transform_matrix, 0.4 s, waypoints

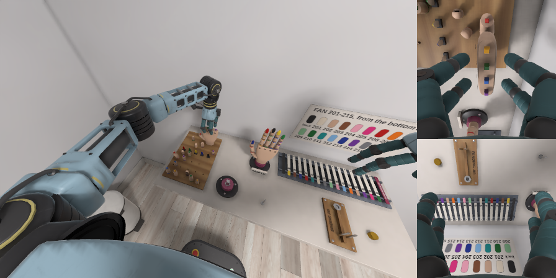R 419 -329 316, 0 0 -100, 0 100 0, 112, tips 19 -66 131, 19 66 131, -19 66 131, -19 -66 131. L 610 185 127, 0 0 -100, 100 -1 0, 40, tips 19 29 131, 19 -28 131, -19 -28 131, -19 28 131. Base. Camera 128 25 616, 63 22 -75, 33 -94 0
right matrix: -1.000 0.000 -0.002 0.419 0.000 1.000 -0.001 -0.329 0.002 -0.001 -1.000 0.316; gripper: 0.112; thumb: 0.019 -0.066 0.131; index: 0.019 0.066 0.131; middle: -0.019 0.066 0.131; ring: -0.019 -0.066 0.131
left matrix: 0.007 1.000 -0.002 0.610 1.000 -0.007 -0.001 0.185 -0.001 -0.002 -1.000 0.127; gripper: 0.040; thumb: 0.019 0.029 0.131; index: 0.019 -0.028 0.131; middle: -0.019 -0.028 0.131; ring: -0.019 0.028 0.131
base: 0.000 0.000 0.000

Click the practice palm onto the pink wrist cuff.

right matrix: -1.000 0.000 -0.001 0.419 0.000 1.000 -0.002 -0.329 0.001 -0.002 -1.000 0.316
left matrix: 0.007 1.000 0.001 0.611 1.000 -0.007 0.000 0.185 0.000 0.001 -1.000 0.104; gripper: 0.041; thumb: 0.019 0.028 0.131; ring: -0.019 0.029 0.131
